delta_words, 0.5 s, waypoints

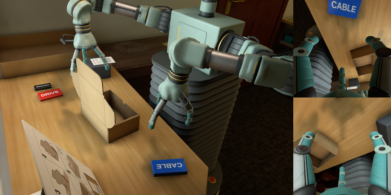R -217 492 955, 10 99 -9, 62 1 78, 142, tips 0 -82 147, 71 41 146, -71 41 146. L 98 499 651, -10 99 8, -67 -1 -74, 130, tips 0 73 147, 63 -36 147, -64 -37 147. Base. Camera 1482, 4 55 83, 100 -6 0

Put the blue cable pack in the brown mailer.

R right 0 tipaway 0i500500500m500500500 L right 12 down 44 near 66 tipnear 1 ccw 38 tipright 5 close 23t500490500i489506500m511506499 B500500500
